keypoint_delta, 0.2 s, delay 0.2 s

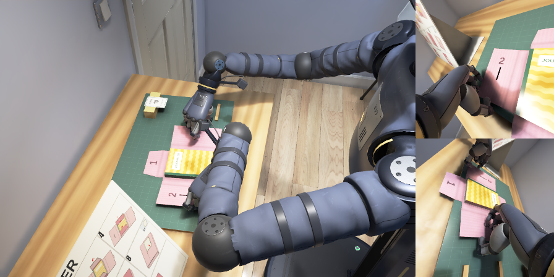R -30 847 810, -3 100 -5, -48 -6 -87, 28, tips 16 16 108, 16 75 107, 6 43 74, -10 40 66, -22 39 60. L -18 845 554, 6 100 5, 76 -7 65, 29, tips 16 -18 107, 15 -81 110, 6 -43 74, -10 -40 66, -21 -39 60. Base. Camera 872, -1 73 68, 100 1 0

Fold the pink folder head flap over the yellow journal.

R500496496497500494502500502t503504498i499500500m500500500r500500500l500500501 L501496504489501490512499511t500499500i502512496m500500501r500500500l499500500 B500500500
